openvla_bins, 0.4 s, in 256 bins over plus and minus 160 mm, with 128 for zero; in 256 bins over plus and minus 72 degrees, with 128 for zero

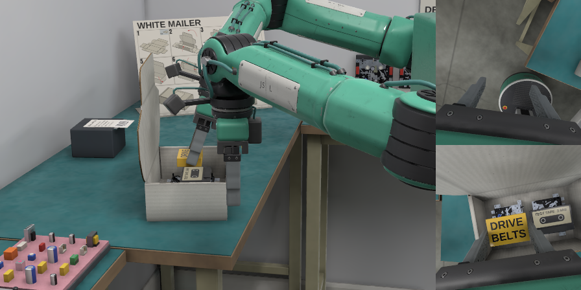R -48 16 1442, -32 91 27, 2 -28 96, 68. L 24 69 1154, 2 96 28, 1 -28 96, 80. Base. Camera 524, -2 -96 -27

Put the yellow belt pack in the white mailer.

128 127 130 128 128 128 137 128 128 128 128 128 128 185 128 128 128
